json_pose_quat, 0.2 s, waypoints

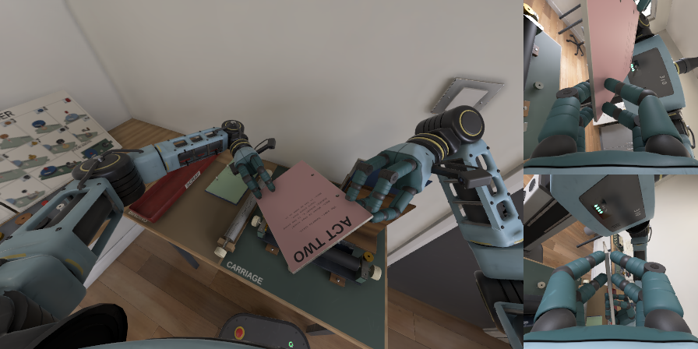R 315 -121 344, -67 70 -25, 15 46 88, 5, tips 18 -14 130, 19 7 128, -19 8 129, -19 -12 130. L 382 45 252, -82 -57 -8, -28 28 92, 0, tips 17 -1 126, 19 -16 135, -19 -18 135, -19 -5 121. Base. Camera 133 13 586, 67 11 -74, 16 -99 0
{"right": {"position": [0.315, -0.121, 0.344], "rotation": [0.348, 0.128, -0.780, -0.504], "gripper": 0.005, "thumb": [0.018, -0.014, 0.130], "index": [0.019, 0.007, 0.128], "middle": [-0.019, 0.008, 0.129], "ring": [-0.019, -0.012, 0.130]}, "left": {"position": [0.382, 0.045, 0.252], "rotation": [0.651, 0.571, -0.462, -0.188], "gripper": 0.000, "thumb": [0.017, -0.001, 0.126], "index": [0.019, -0.016, 0.135], "middle": [-0.019, -0.018, 0.135], "ring": [-0.019, -0.005, 0.121]}, "base": [0.000, 0.000, 0.000]}

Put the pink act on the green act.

{"right": {"position": [0.339, -0.161, 0.351], "rotation": [0.335, 0.064, -0.787, -0.514], "gripper": 0.009, "thumb": [0.018, -0.014, 0.131], "index": [0.019, 0.010, 0.130], "middle": [-0.019, 0.009, 0.130], "ring": [-0.019, -0.012, 0.131]}, "left": {"position": [0.387, 0.049, 0.247], "rotation": [0.651, 0.585, -0.449, -0.182], "thumb": [0.018, -0.007, 0.124], "index": [0.019, -0.009, 0.133], "middle": [-0.019, -0.004, 0.130], "ring": [-0.019, -0.013, 0.116]}}
